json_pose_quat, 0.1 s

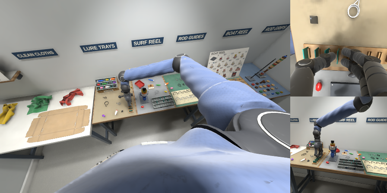R 670 5 36, -1 0 -100, 100 -7 -1, 13, tips 0 -19 177, 15 17 178, -15 17 178. Head -15 56. Camera 127 -23 936, 53 -14 -83, -26 -97 0
{"arm": {"position": [0.670, 0.005, 0.036], "rotation": [0.003, -0.731, -0.683, 0.004], "gripper": 0.013, "thumb": [0.000, -0.019, 0.177], "index": [0.015, 0.017, 0.178], "middle": [-0.015, 0.017, 0.178]}, "head": [-0.263, 0.979]}

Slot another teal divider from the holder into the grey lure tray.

{"head": [-0.261, 0.979]}
